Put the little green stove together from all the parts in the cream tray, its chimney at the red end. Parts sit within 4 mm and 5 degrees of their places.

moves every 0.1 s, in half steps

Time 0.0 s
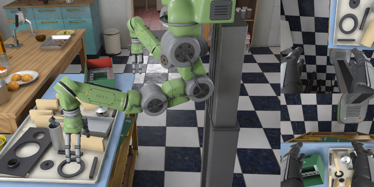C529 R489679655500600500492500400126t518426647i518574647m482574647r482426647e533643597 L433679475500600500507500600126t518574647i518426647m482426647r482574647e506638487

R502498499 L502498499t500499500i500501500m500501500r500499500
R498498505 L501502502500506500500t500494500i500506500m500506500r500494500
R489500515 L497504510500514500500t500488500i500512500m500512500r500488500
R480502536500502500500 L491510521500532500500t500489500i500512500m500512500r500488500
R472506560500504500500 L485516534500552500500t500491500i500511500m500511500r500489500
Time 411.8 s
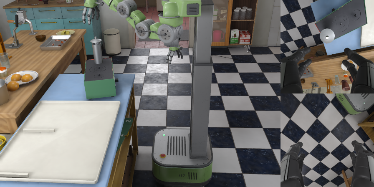C529 R564756856500600499423500436126t518426647i518574647m482574647r482426647e552686781 L412630747485599507462501407089t519553647i518447647m482447646r482553647e476605703

done
